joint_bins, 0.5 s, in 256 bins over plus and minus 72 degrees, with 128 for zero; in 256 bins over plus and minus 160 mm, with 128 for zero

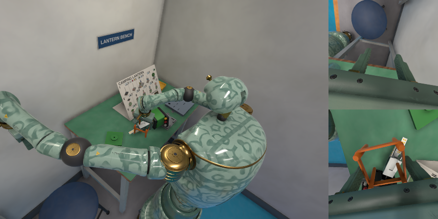R joints 84 -4 -86 83 113 -122 5, 433 72 134, 7 -11 -99, 84 54 1, 90. L joints 96 55 -66 35 116 -128 -52, 521 613 255, 0 0 -100, 97 25 0, 54. Torso joints 326. Base. Camera -72 533 923, 47 -57 -67, -63 -75 20

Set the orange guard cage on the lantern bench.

117 123 133 135 120 126 74 204 128 128 128 128 128 128 128 126 128 128 128 128
